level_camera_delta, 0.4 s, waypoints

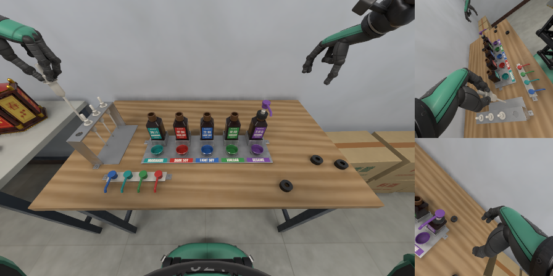R 353 187 452, -1 100 0, -21 0 98, 72, tips 15 3 124, 24 90 126, 6 90 126, -10 40 66, -21 39 59. L -425 155 368, 0 100 1, -96 0 -27, 9, tips 15 -33 124, 23 -56 126, 7 -58 125, -10 -42 58, -22 -41 53. Base. Head 0 41. Camera 517, 0 74 68, 100 0 0

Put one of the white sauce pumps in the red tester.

R500501500500500500501t500500500i500500500m500500500r500500500l501500500 L648493537500500500491t501494498i499503499m499503499r500500500l500500500 B500500500
